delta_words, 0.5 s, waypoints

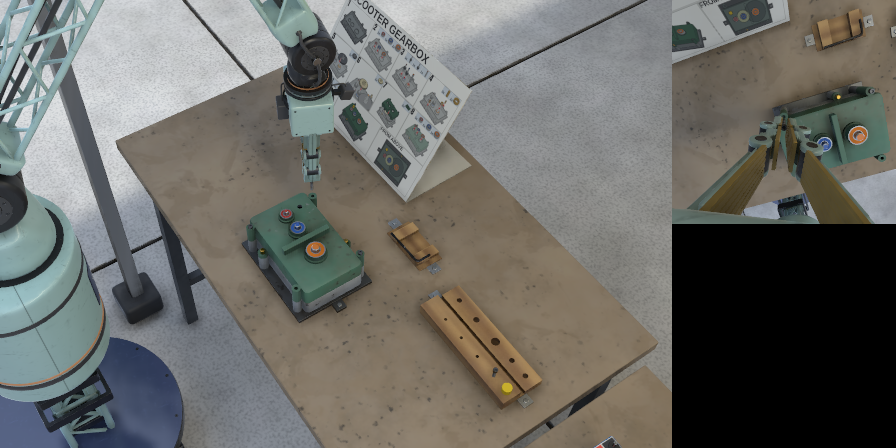R -50 1376 1183, 0 100 0, 15 0 -99, 7. Camera 1547, 0 80 60, 100 0 0

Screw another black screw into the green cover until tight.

R down 28 tipaway 0 close 7
